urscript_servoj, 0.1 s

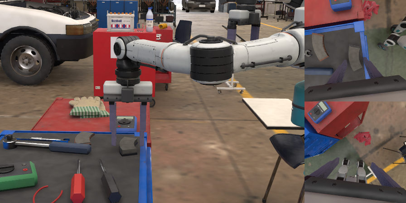R joints 110 13 -83 97 -69 98 -93, 373 5 1094, 0 0 -100, 0 -100 0, 128. L joints 68 82 -69 94 -93 89 -33, 409 502 911, 0 0 -100, -71 -71 0, 66. Torso joints 371. Camera -395 1247 1319, 67 -70 -26, -72 -70 2
servoj([1.9185, 0.2211, -1.4523, 1.6893, -1.2068, 1.7159, -1.6259]) # right
rq_move(0) # right
servoj([1.1822, 1.4254, -1.2122, 1.6434, -1.6254, 1.5482, -0.5776]) # left
rq_move(124) # left
set_torso([0.371])

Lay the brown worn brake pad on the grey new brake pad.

servoj([1.9176, 0.2205, -1.4530, 1.6865, -1.2074, 1.7161, -1.6283]) # right
servoj([1.2375, 1.3415, -1.1777, 1.5317, -1.6454, 1.6365, -0.6132]) # left
